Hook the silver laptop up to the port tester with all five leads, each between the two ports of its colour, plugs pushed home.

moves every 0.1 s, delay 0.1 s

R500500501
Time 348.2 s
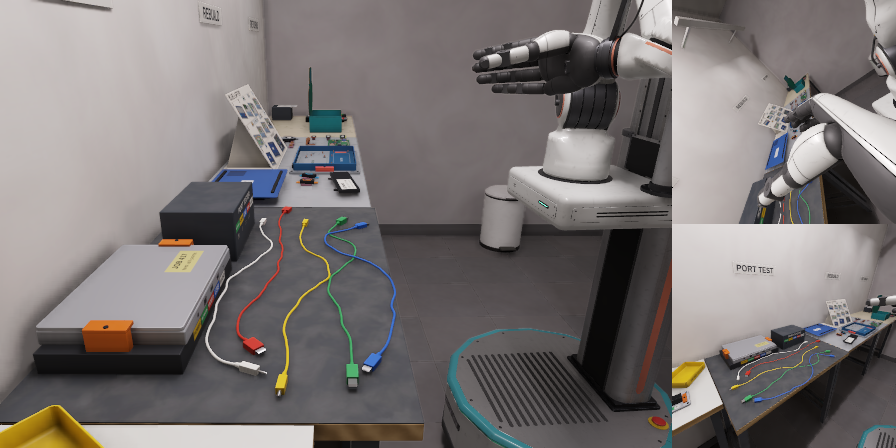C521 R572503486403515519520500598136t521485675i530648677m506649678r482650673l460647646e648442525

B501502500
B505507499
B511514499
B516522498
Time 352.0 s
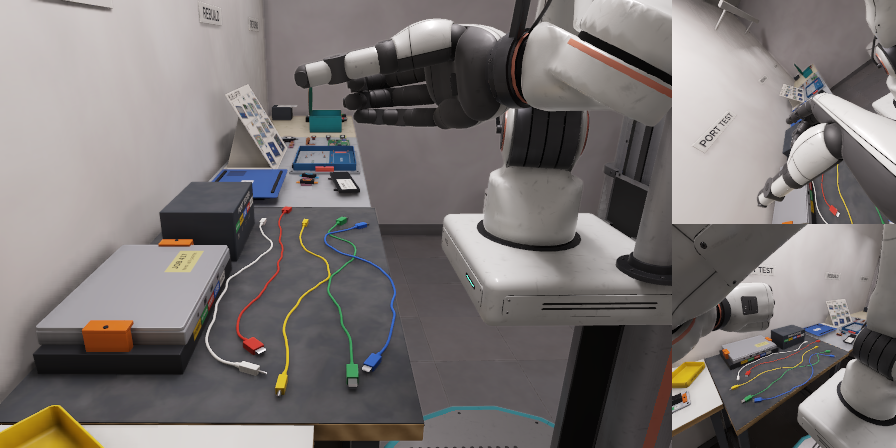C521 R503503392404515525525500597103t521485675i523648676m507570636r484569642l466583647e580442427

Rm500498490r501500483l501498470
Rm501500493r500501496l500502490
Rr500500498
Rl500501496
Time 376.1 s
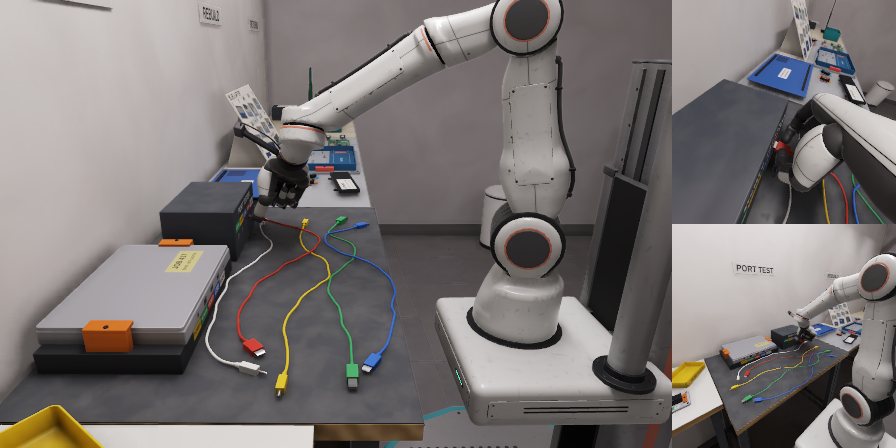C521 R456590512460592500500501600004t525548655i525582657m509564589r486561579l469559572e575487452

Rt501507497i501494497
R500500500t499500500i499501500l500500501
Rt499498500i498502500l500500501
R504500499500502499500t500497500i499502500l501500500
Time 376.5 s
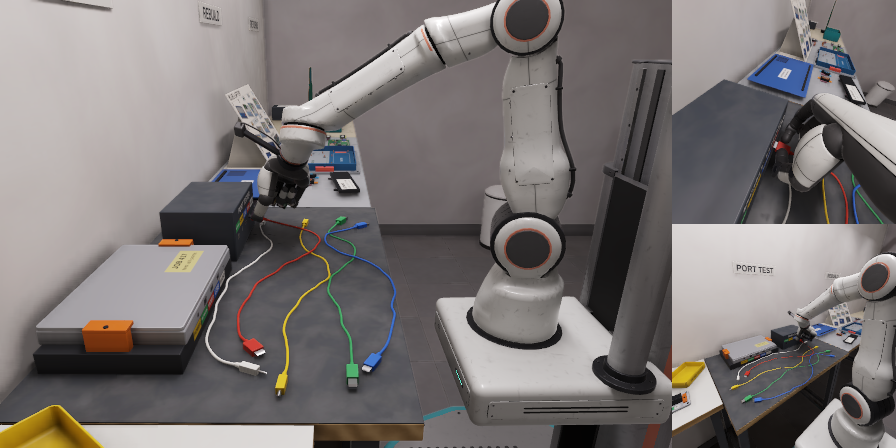C521 R456590512460592500500500600004t525548655i526583657m509564589r486561580l469559573e575487452

R508499499500503498500t500496500i500503500l500500499
R512500499500504496500t500495500i499506500m500498507r500497504l501497504
R514502499500505495500t500497499m500497510r500498504l500498504
R510503499500504496500t500499499m499498512r500497509l501498508
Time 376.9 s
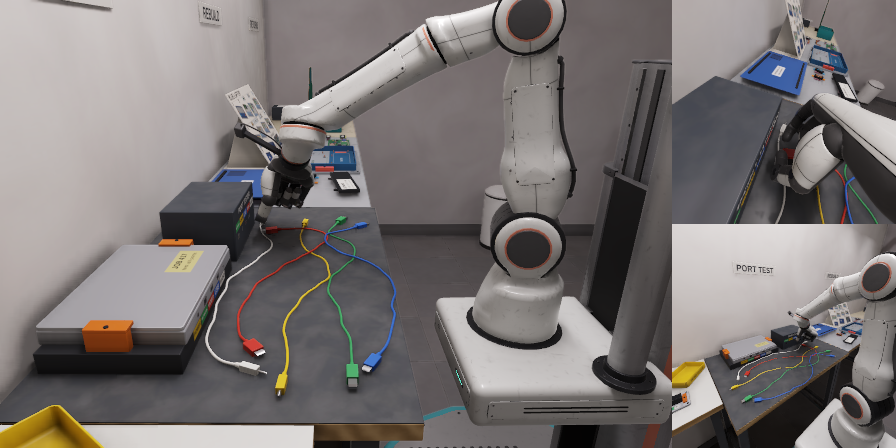C521 R460591512464593502506500600011t525543655i525588657m509563593r486559582l469557575e576487452

R505503499500503497500i500501499m499500509r500499506l501499505
R502502500m500500503l501500502
Rm500500503r500500503l501500502
Rm500500503r500500503l501499503
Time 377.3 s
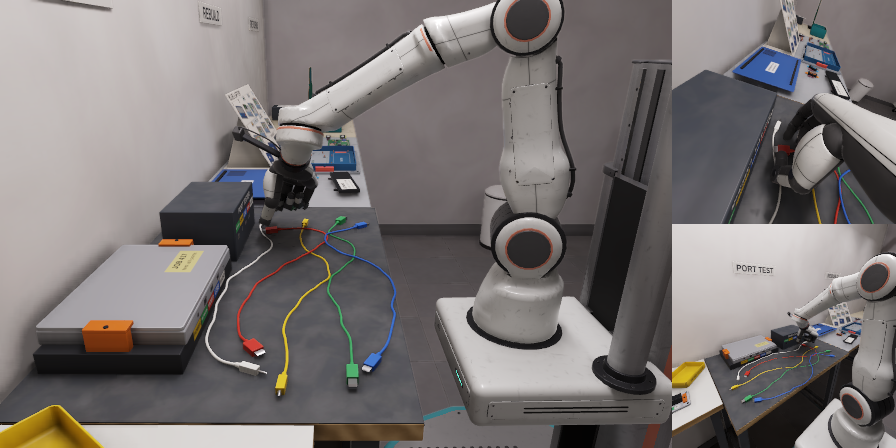C521 R463592512467594503509500600012t525543654i525590656m509561602r486558589l469556580e575487452

Rm500501503r500500503l501499504
R501500500500500499500t500499500i500501500r500500503
R502502502500497496500r500499502
R504505504500493491500
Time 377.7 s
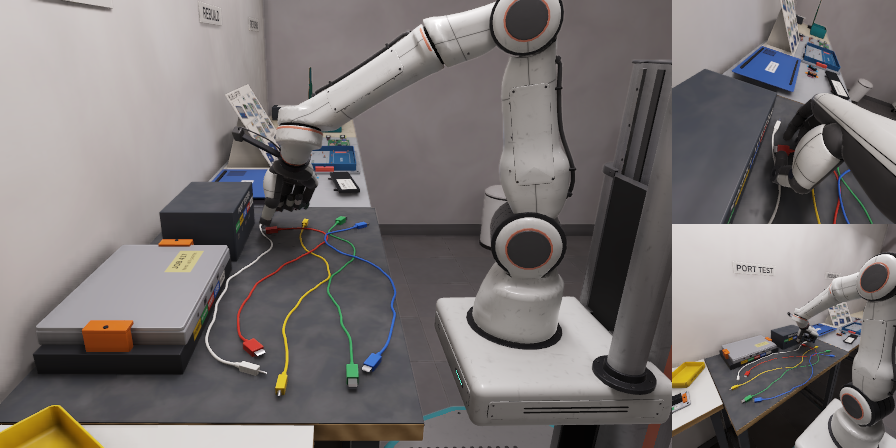C521 R463592512468595503509500600012t525543654i525591656m509562605r486558593l470555584e575487452

R506509506500489485500
R507513507499486481500
R505514506499489485500
R503513504500494492500
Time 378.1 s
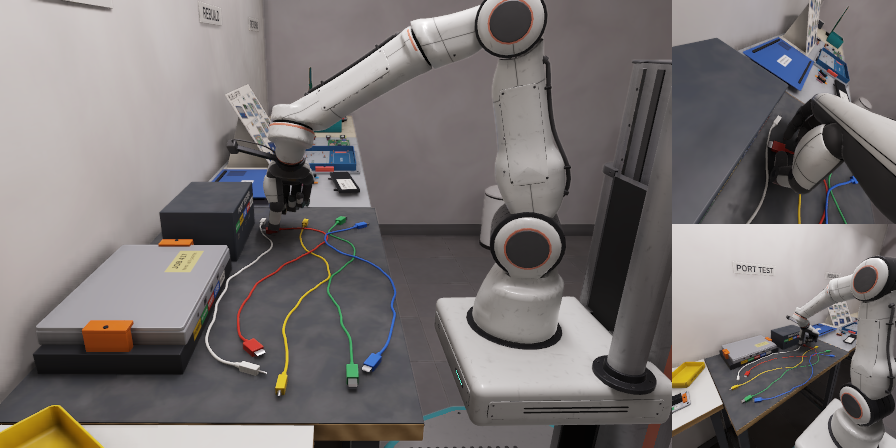C521 R466597514490600499492500600013t525542654i525591656m509562605r486557594l470555584e570488454

R502511501
R501509500
R501506499
R501505499
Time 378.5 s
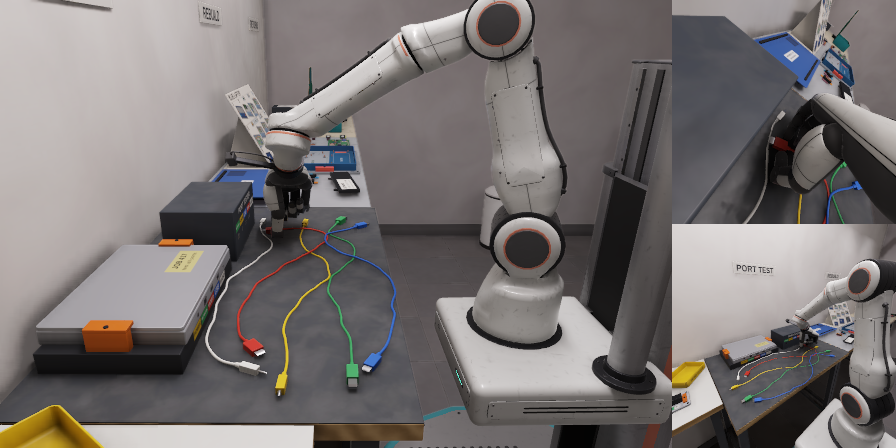C521 R467601515495600499489500599013t525542654i525591656m509562605r486557594l470555584e566488455

hold
hold
Rt500505501i500497501
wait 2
Ri500496501
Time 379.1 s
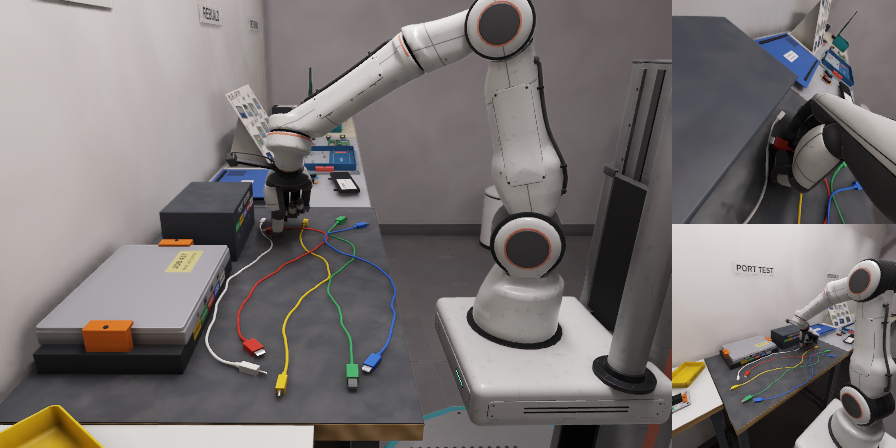C521 R467601515494600499489500599010t525545654i525591656m509562605r486557594l470555584e566488455

Rt500502500
Ri500496501
Rt500503500i501496501
hold
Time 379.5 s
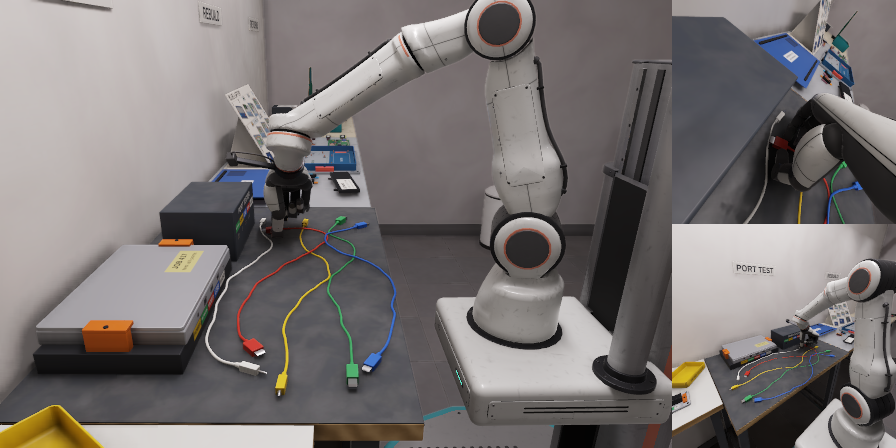C521 R467601515494600499489500599007t525547654i525589656m509562605r486557594l470555584e566488455

Rt500503500i501496500
Ri500495500
Rt500502499i500496499m500500499r500500499l500500499
Rt501507497i501492497m500499495r500500496l501501497
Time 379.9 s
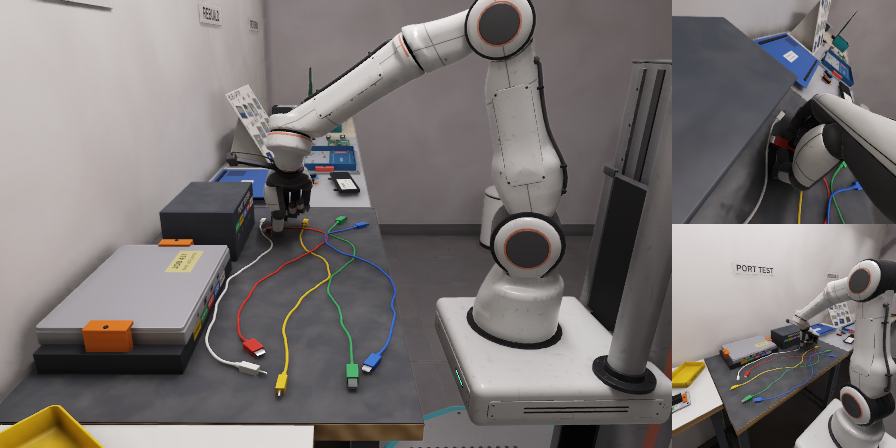C521 R467601515494600500489500599004t524549654i525587656m509562605r486557594l470555584e567488455

Rt502511495i502488495l501501496
Rm500500495r500500496l501501496
Rm500500495r500500496l501501496
Rt501511496r500500496
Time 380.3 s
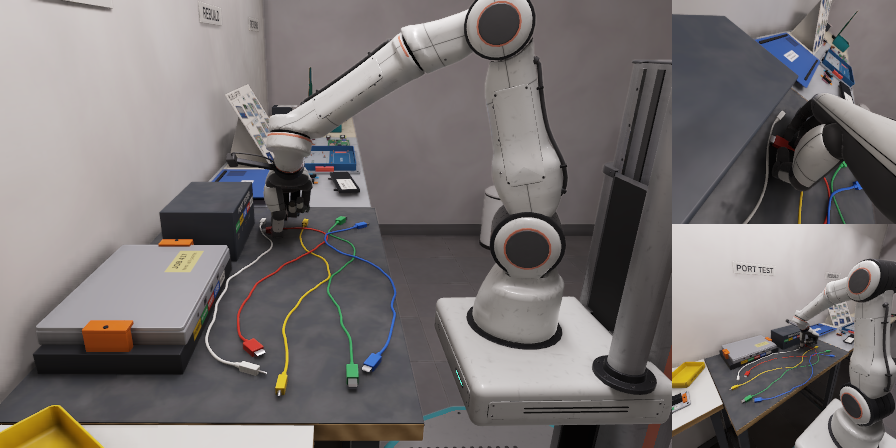C521 R467601515494600499489500599002t525550653i526585655m509562599r486557589l470556580e566488455

Rm500500496r500501496l500501497
Ri502489496m500500496r500501496l500501497
R501500499
R501495499m500500496r500501496l500501497
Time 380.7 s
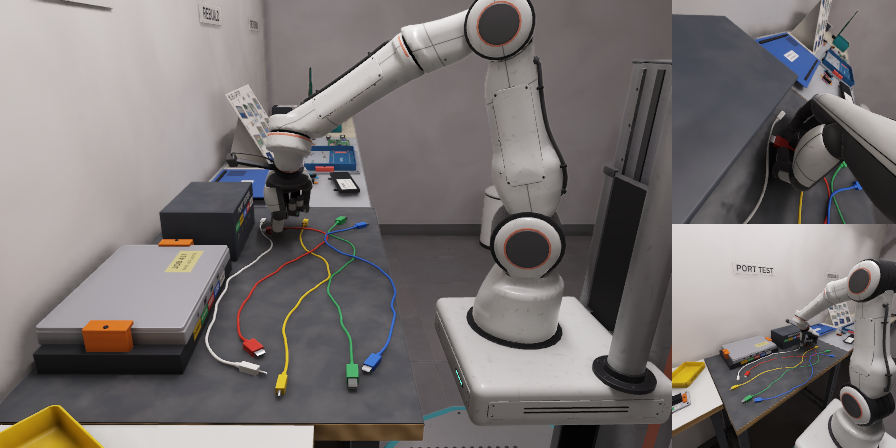C521 R467601515494600499489500599002t525550653i526586655m509562594r486558584l470558576e566488455

R500485499500502500500
R499474497500505500500m500501497r499502498l500501498
R498473495500510500500
R494480493500515499500m500502499r499502499l500501499
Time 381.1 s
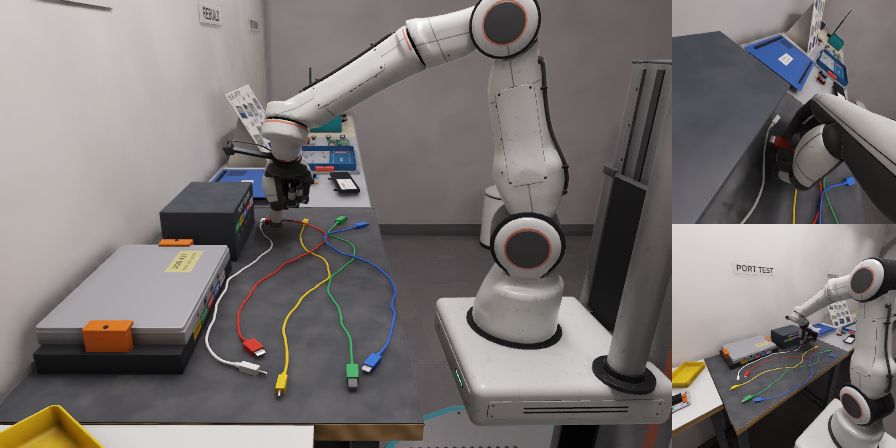C521 R467594514494600499494500600002t524550654i526585656m509562590r486559581l469559573e568488455

R493490493500514499500
R494500496
R497504499
R499502501499500500500
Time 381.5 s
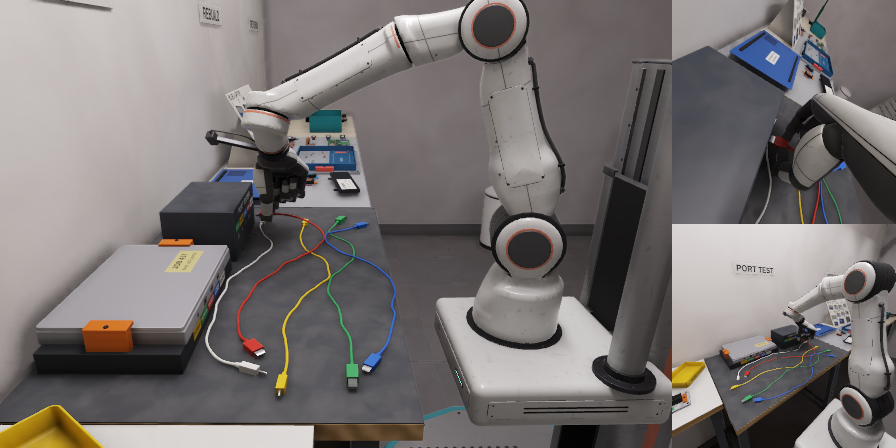C521 R464591512495600501509500600003t524550654i526585656m509564589r486560580l469560572e564489455

hold
R501499500
hold
hold
R499499500t502514494i502487494
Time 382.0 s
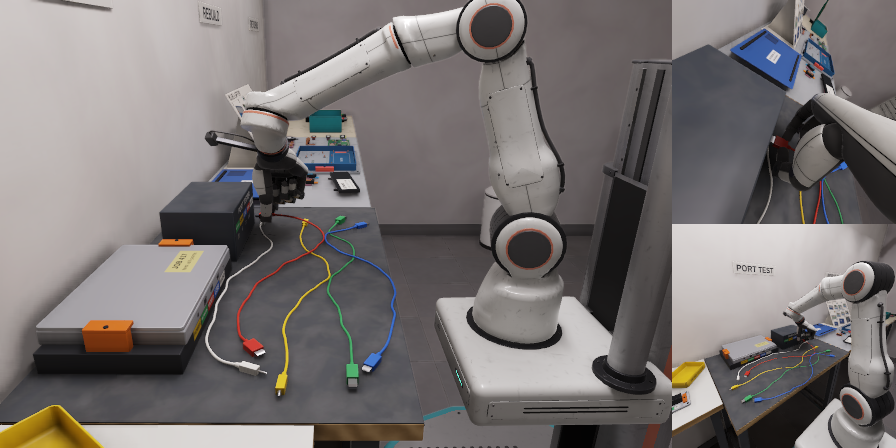C521 R464591512495600500509501600003t524550654i526585656m509564589r486560580l469560572e563489455

R498499499t503520490i504481490
R496499498500500499500i504480489
R495499498500499498500t503521489i503479489r500501499
R495500499
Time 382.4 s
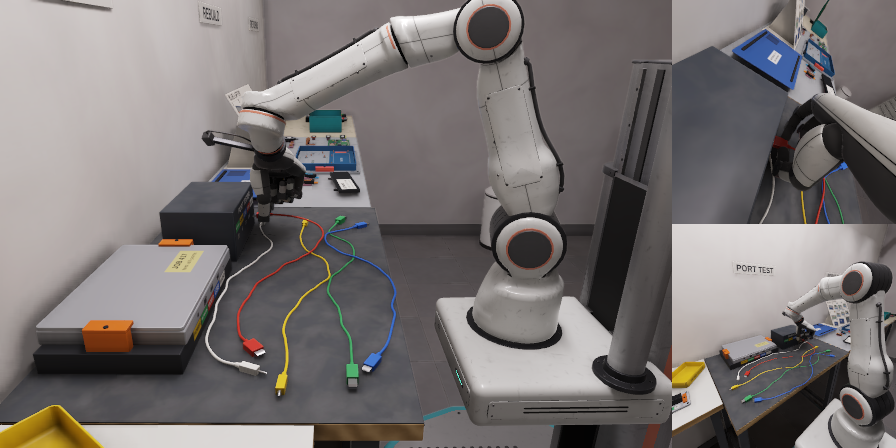C521 R463591512496600500509501600002t524551653i528585656m509564589r486560580l469560572e562490455

R497499500
R499499500
hold
hold
hold
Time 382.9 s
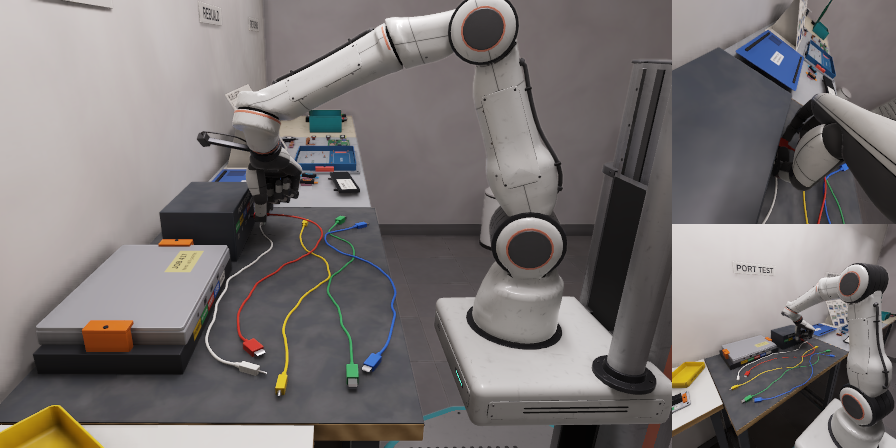C521 R461591512497600500508500600002t524551653i525585655m509564589r486561579l469560572e560490455

R500499500
R498499500
R498499500
R498500500
R499500501
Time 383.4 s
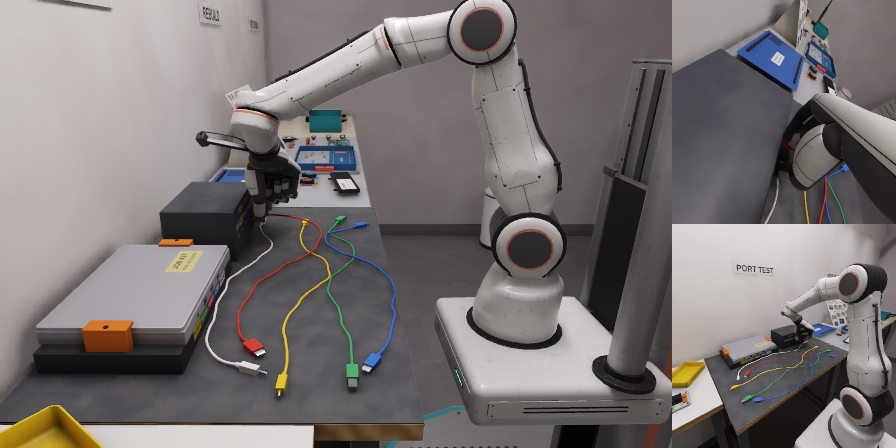C521 R460591512497600500508500600002t524551653i526585655m509564589r486561579l469560572e559490455

R499499501
hold
R499499499
R498499499
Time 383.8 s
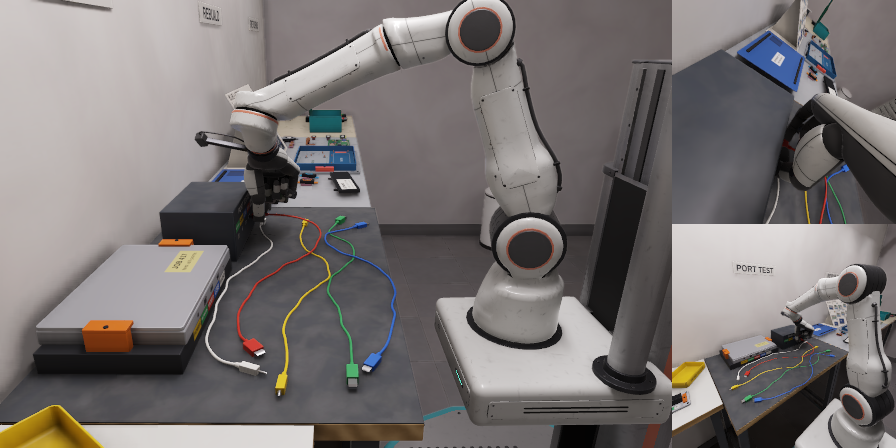C521 R460591512496600500508500600002t524551653i526585655m509564589r486561579l469560572e559491456

hold
R498500500
R497500500
hold
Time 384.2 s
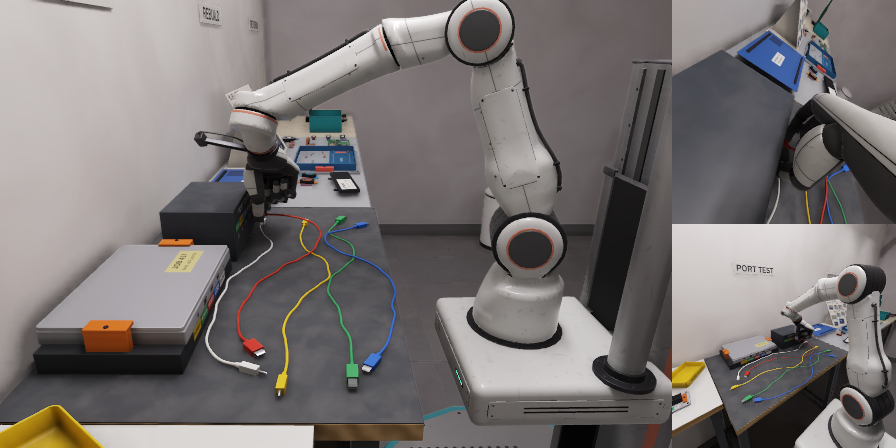C521 R460591512496600500508500600002t524551653i525585655m509564589r486561579l469560572e559491456

hold
hold
R497499499
R496499499
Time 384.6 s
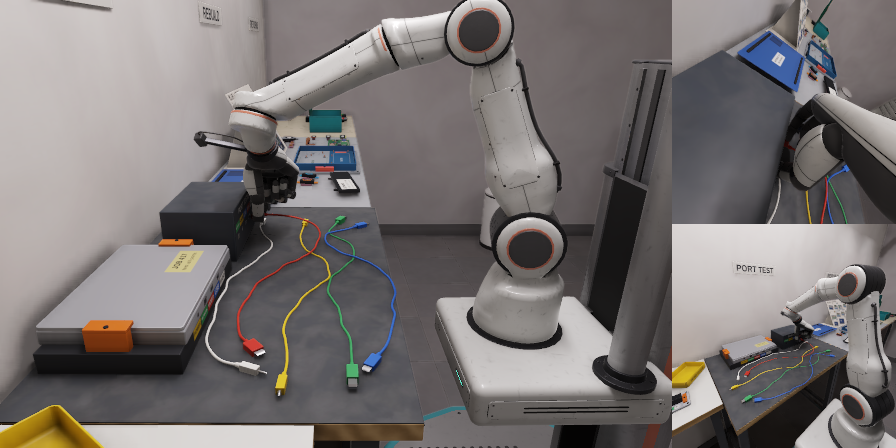C521 R459591512496600500508501600002t523551653i525585655m509564589r486561579l469560572e558491456

R495500498
R494500498t506521490
hold
R494500498t505520490
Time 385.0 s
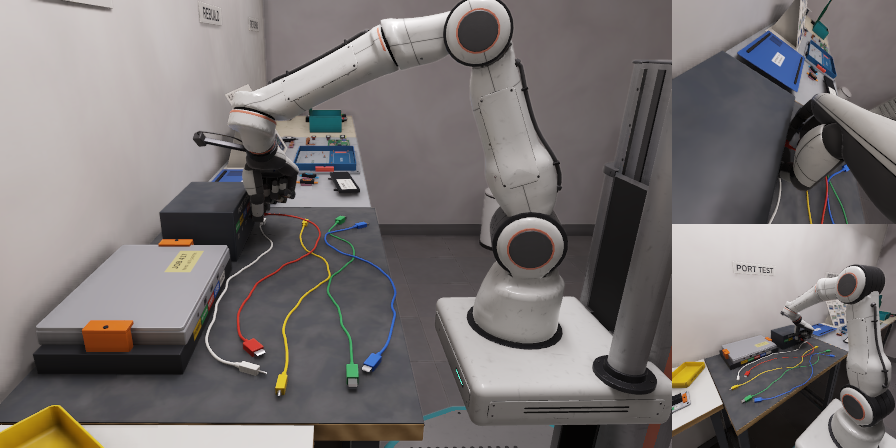C521 R459591512496600500509501600002t522552653i525585656m509564589r486561579l469560572e558491456

R494500498
hold
hold
R497500498503499499500
R499501498505499499500
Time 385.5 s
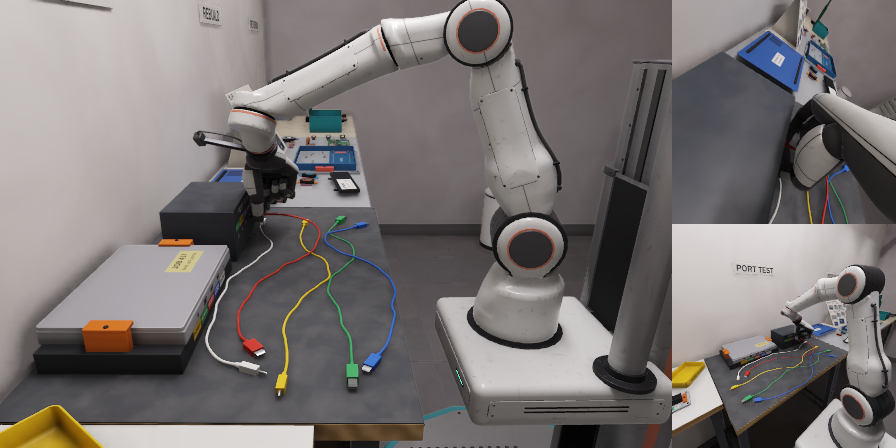C521 R459591512496600500509501600001t522552653i525585656m509564589r486561579l469560572e558491456

R499501498501499500500
R498501500497499500500
R497500500496499499500
R497500499497499499500
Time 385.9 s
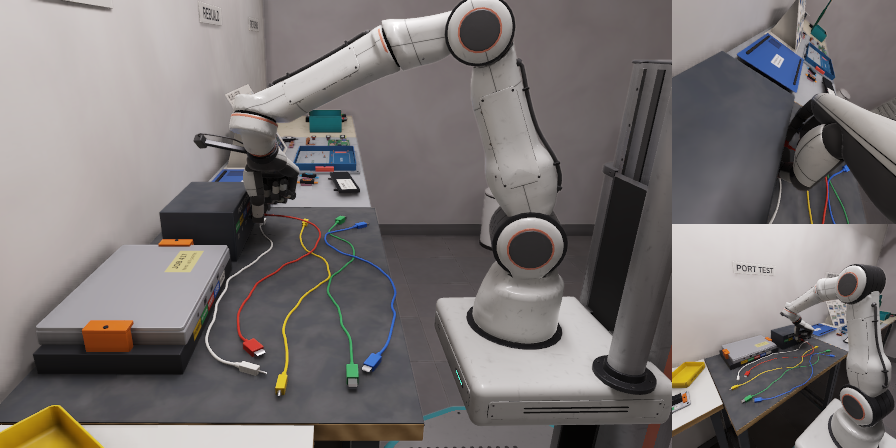C521 R459592512496600501508499600002t523551653i525585656m509564589r486561579l469560572e558491456

R496500499500499500500
R495500498502500500500
R495500497
R494500498501499499500
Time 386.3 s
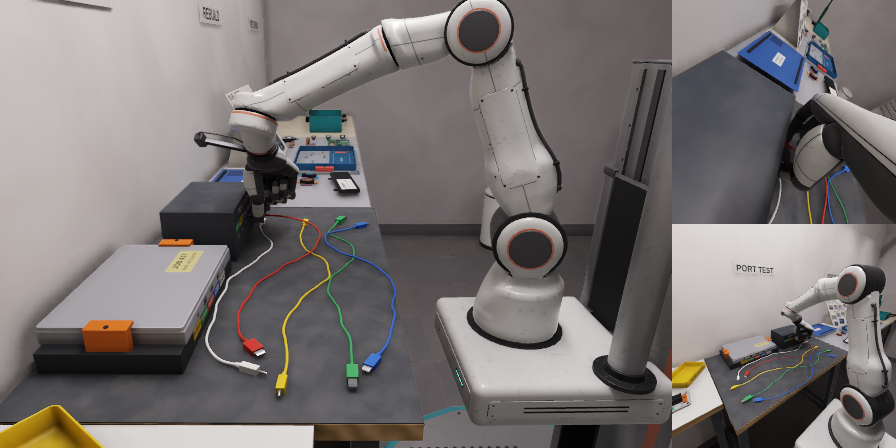C521 R459592512496600500509500600002t522552653i525585656m509564589r486561579l469560572e558491456

hold
hold
hold
R494501498
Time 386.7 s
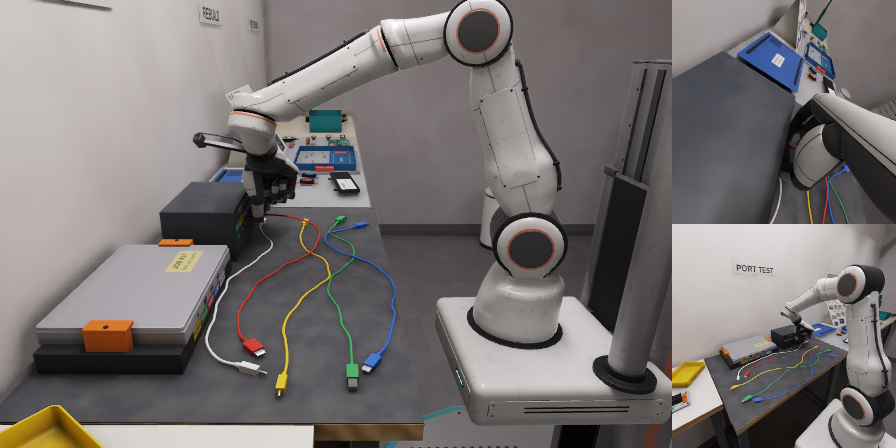C521 R459591512496600501509499600001t522552653i525585656m509564589r486561579l469560572e558491456

R493500497
R493500497
hold
hold
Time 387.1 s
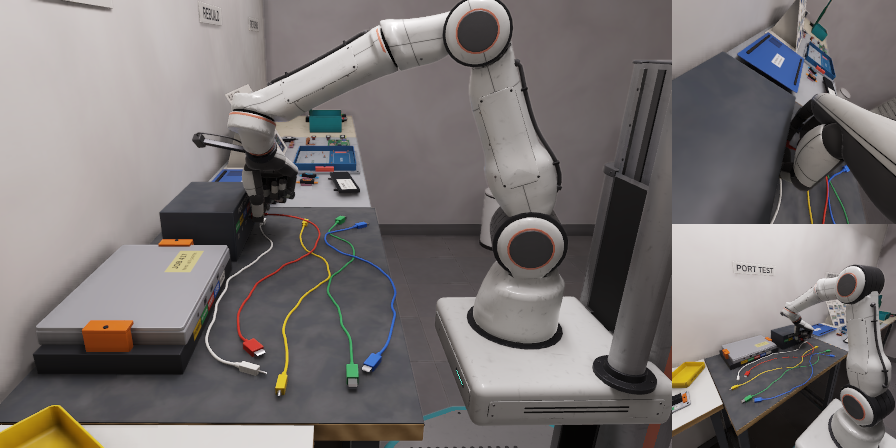C521 R459591512496600501509499600001t521552653i525585656m509564589r486561579l469560572e558491456

hold
R496501497500501499500
R498501496500503499500
R499502496500504499500
R498501496500504500500
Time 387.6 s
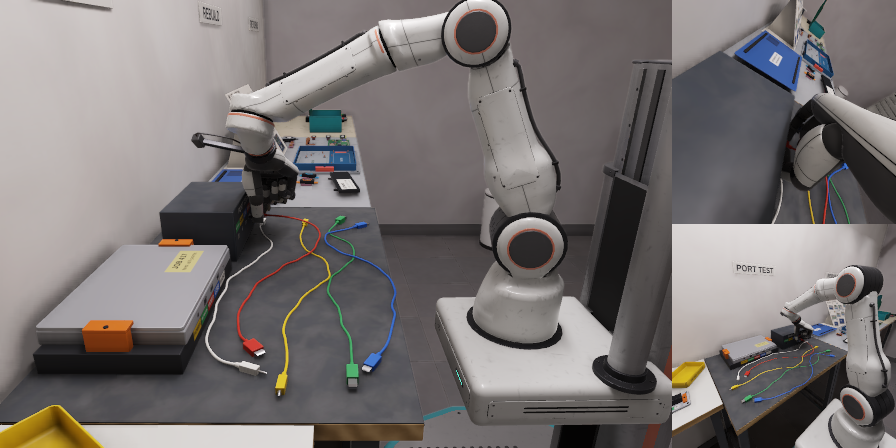C521 R459592512496600501512499599001t522552653i525585656m509564589r486561579l469560572e557491456

R496501497499503499500
R495500497499501499500
R493500497
R493500497
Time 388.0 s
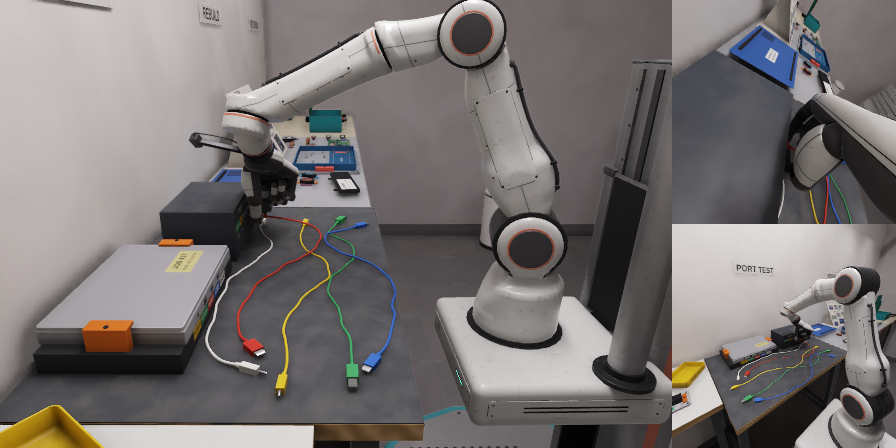C521 R459592511496600501517500599001t522552653i525585656m509564589r486561579l469560572e556492456

hold
hold
R492500498500498499500
R490500499500497499500
R490500499501496499500
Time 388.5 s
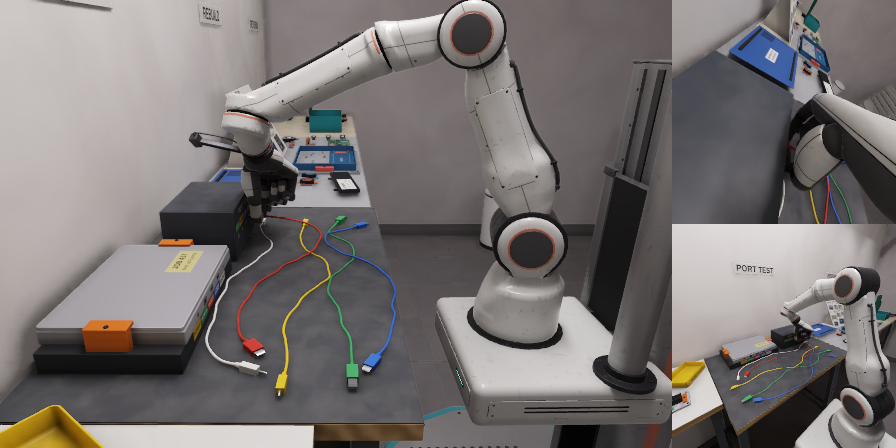C521 R459592511496600501517500599001t521552653i525585656m509564589r486561579l469560572e555492456

R493500499501496500500
hold
hold
R498500499t505515493i503483492
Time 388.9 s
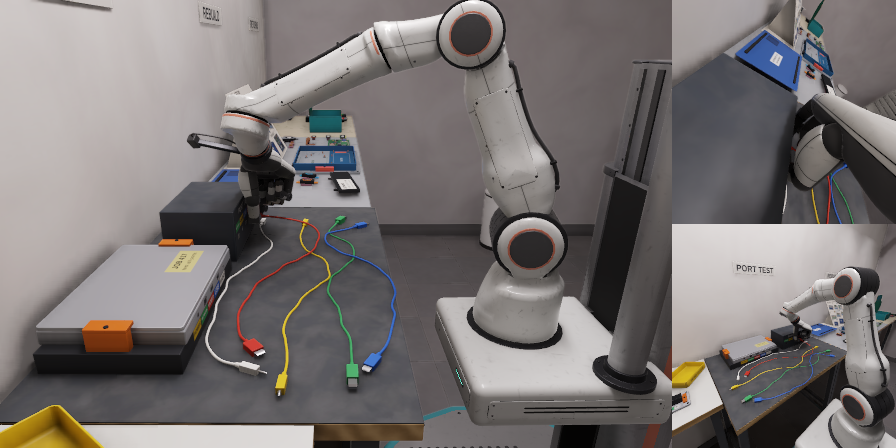C521 R457592511496600501513499599001t521552653i525585656m509564589r486561579l469560572e555492456

R500499500500500500500t502505498i501494498
R500499499t500499500i500500501
R501499499i500501500
R503498499t500499499i500501499
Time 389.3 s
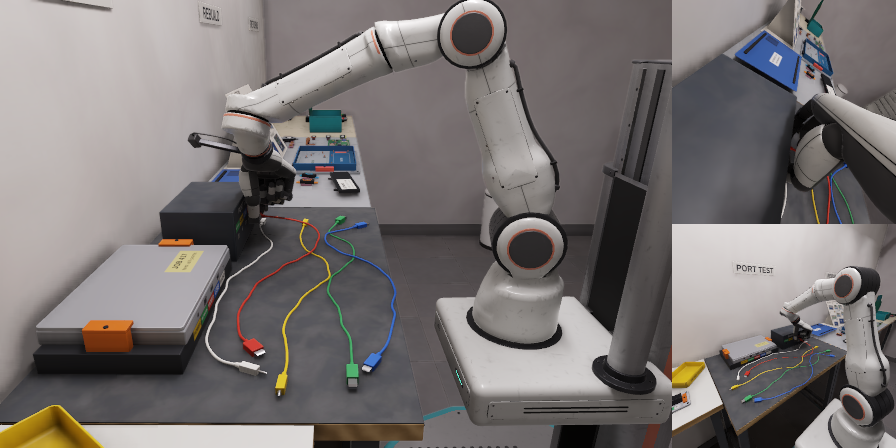C521 R457592511495600502514499599003t521550653i525586656m509564589r486561579l469560572e556492456

R506495500t500498499i500502499
R514491501500504500500t500497499i500502499
R521487502501510500500i500502500
R525488503502518501500t501497501i500501500m500499505r500499502l500499502
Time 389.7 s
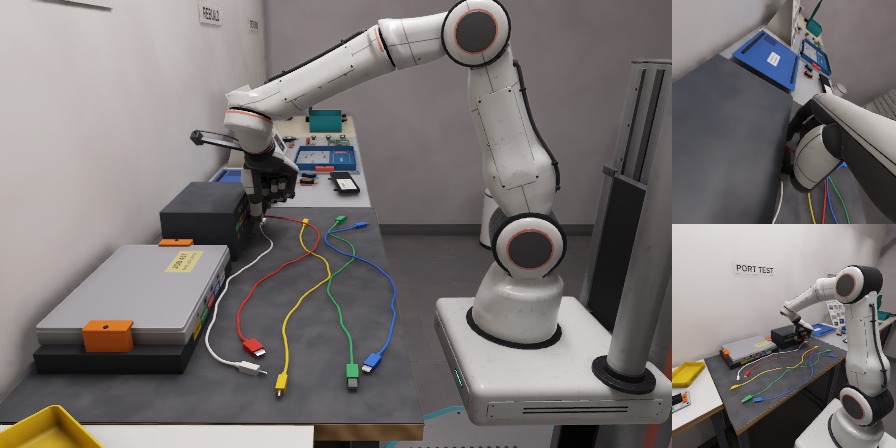C521 R460590511495600502515499599007t521548653i525589656m509564589r486561579l469560572e558491455

R525491504502525501500t502497502m500499508r500497509l501497507
R524495504502528501500t503497502i500500501m500500508r500499507l501498505
R523496505502529500500m500500509r500499504l501498507
R522497505502529500500m500499507r500497505l500500504
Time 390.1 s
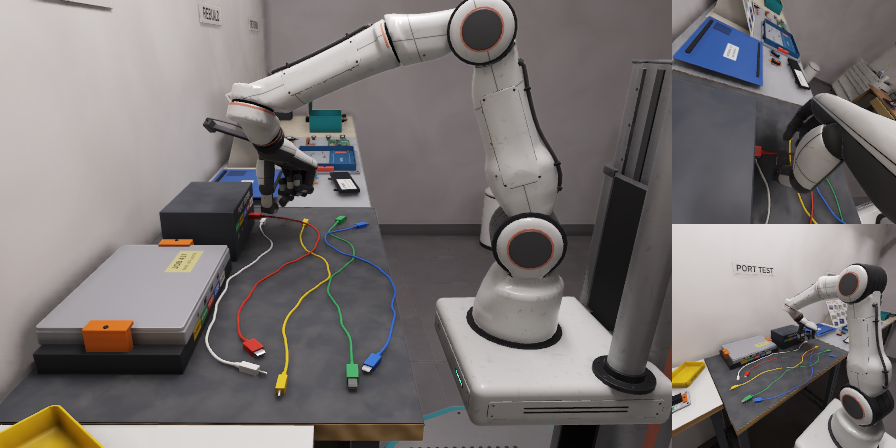C521 R470586513494600506547497588011t523544654i525590656m509563597r486559586l469557578e559490455

R522498505503529500500m500499506r500497505l500500504
R522500506503530500500r500499506l501500502
R521501506502530501500r500501502l501500502
R521502506502530501500r500501502l501499501
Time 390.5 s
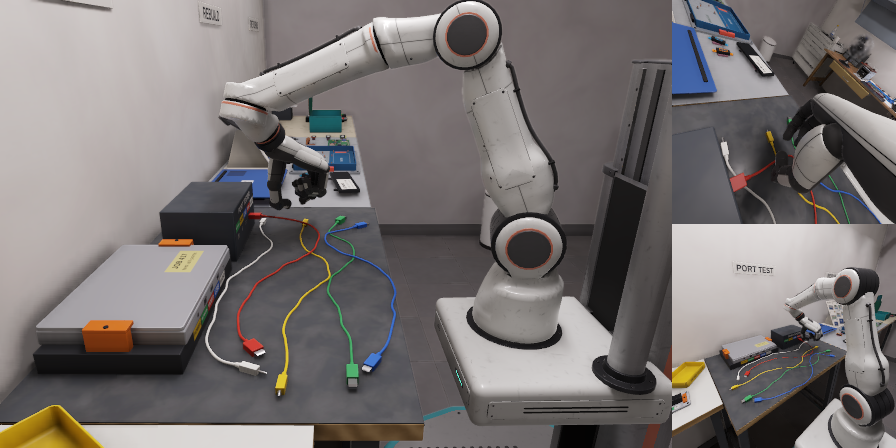C521 R480585516496599513580496560011t524543655i525590657m509562605r486556592l469557582e554492458

R521502506502529501500l500499501
R520502507502529500500l500499501
R520503507502529500500
R519505507502529501500l501500501
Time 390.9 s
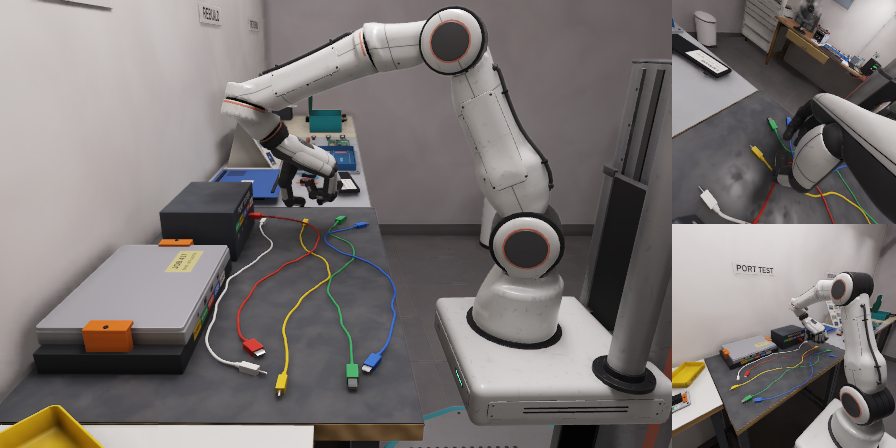C521 R489585519500599517598496520011t524543655i525590657m509562605r486557594l469556584e550495462

R519506508502529501500
R519508509502529501500
R518509509502528501500
R516511508502521501500
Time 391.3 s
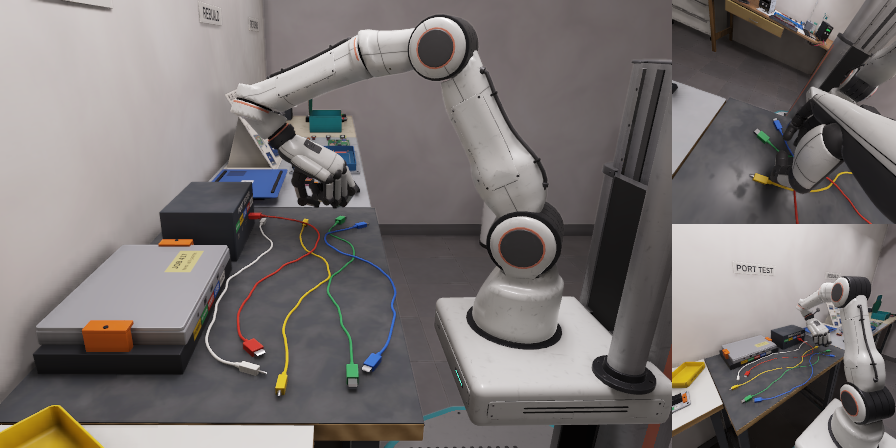C521 R497588523506598519597498476011t524543655i525590657m509562605r486557594l470556585e548497469

R513513508501514501500
R509511506
R505506503500502500500
R502501500
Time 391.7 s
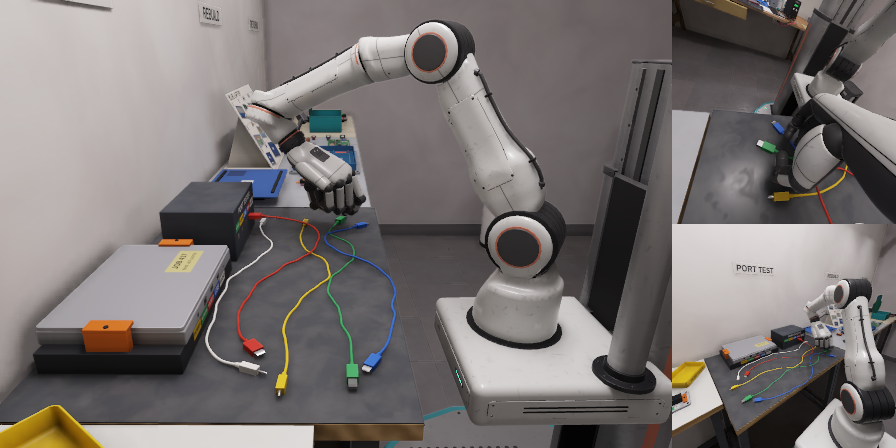C521 R502593526510598519589500454011t524543655i525590657m509562605r486557594l470556585e548499473

R501500500
hold
hold
R502501503t500502500i500498500
R503503507t501503499i500497499r500500499l500500499
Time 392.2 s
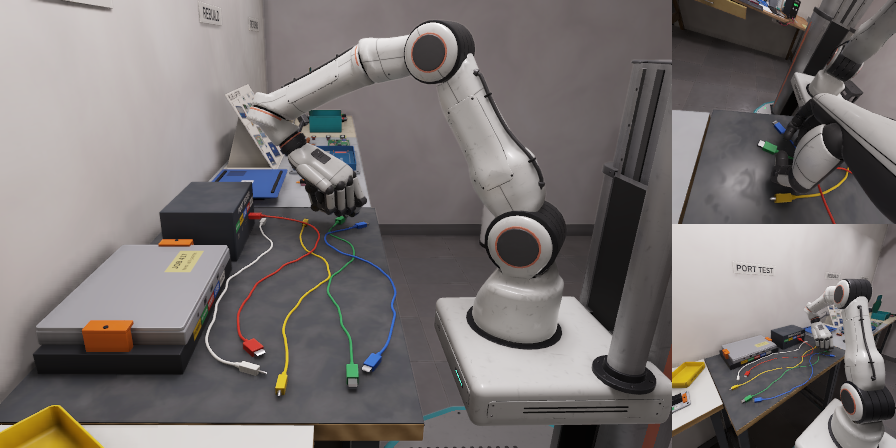C521 R503594526510598519589500454011t524543655i525590657m509562605r486557594l470556585e548499473

R505506511500501500500t500502500i500498500r500500499l500499500
R506508513t500503499i500497499m500500499l500500499
R505509510t500500501i500499500m499500500r500500501l500500501
R502508505
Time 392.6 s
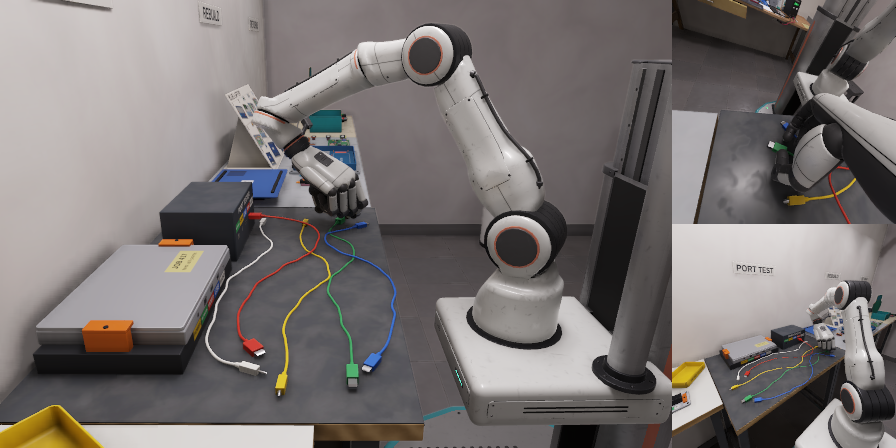C521 R504597531510598519588500453006t524547654i525587656m509562605r486557593l470555584e547500476

R501506501i500501500m500500501
R501504500t500499500
hold
R500500499
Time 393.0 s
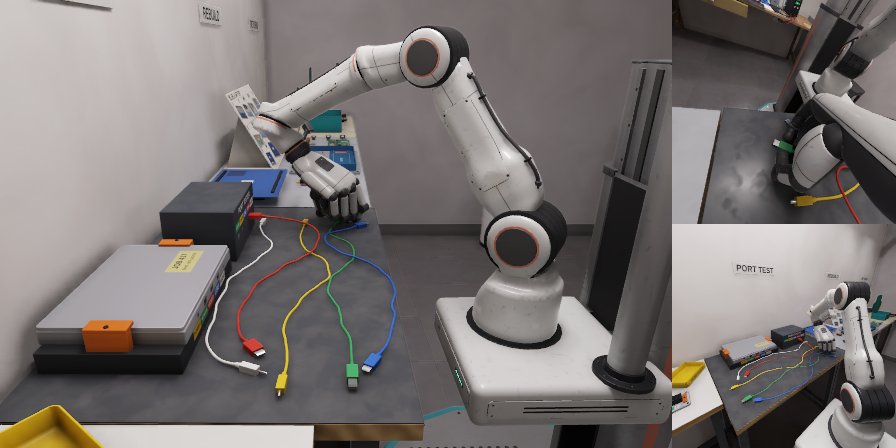C521 R505600532510598519588500453008t524546655i525588656m509562605r486557594l469555585e546501477

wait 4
R501499499
hold
R501499499
hold
hold
Rt500506500i500495500
hold
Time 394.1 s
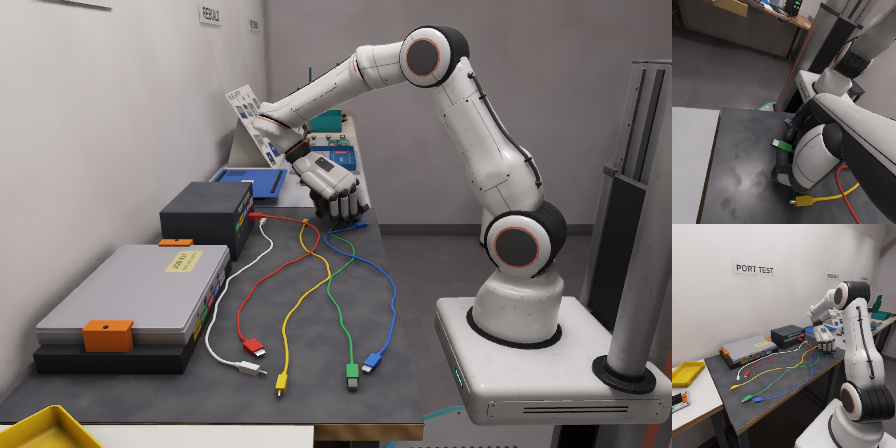C521 R505600532510598519588500453008t524546655i525588656m509562605r486557594l469555585e546501477

Ri500495500
Rt500498500i500499500
Rt500500499i500498499m500500499r500500499l501500499
Rt501503497i501496497m500500496r500500496l501500496
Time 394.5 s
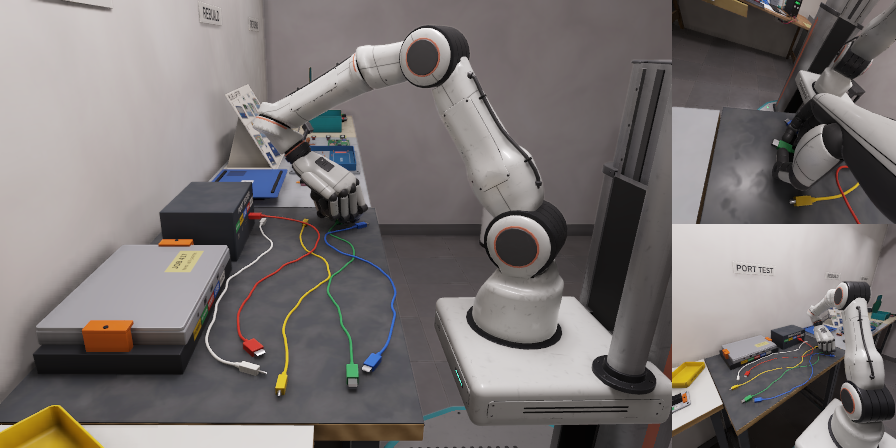C521 R505600532510598519588500453003t524549655i525584657m509562605r486557594l469555585e546501477

Rt501506497i501494497m500499495
Rm500500495r500500496l501501496
Rt501506498m500500495r500500496l501501496
Rm500500496r500500496
